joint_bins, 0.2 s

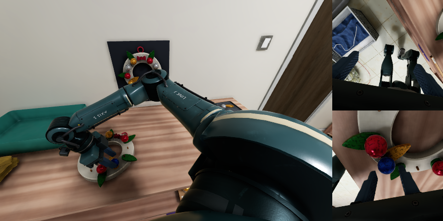R joints 94 23 -107 92 -84 98 8, 425 -144 75, -20 -36 -91, 87 -49 0, 43. L joints 140 49 -108 110 -53 98 -121, 362 206 346, 0 0 -100, 0 -100 0, 110. Torso joints 340. Base. Head -50 35. Camera 86 -67 505, 53 -63 -57, -77 -64 0

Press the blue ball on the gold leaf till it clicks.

129 146 134 147 121 110 130 99 128 128 128 128 128 128 128 255 128 128 128 128 128 128
